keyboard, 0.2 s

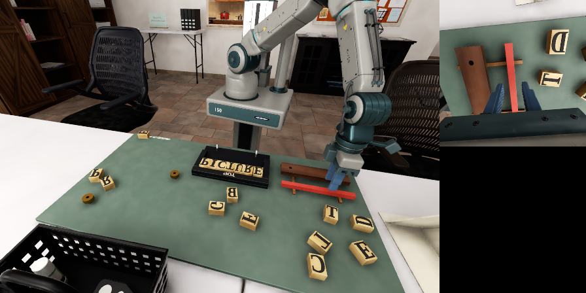R 326 405 409, 0 100 0, -24 0 -97, 32. Base. Camera 476, 1 57 82, 100 -1 0

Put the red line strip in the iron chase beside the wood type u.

> d2 f17 w1
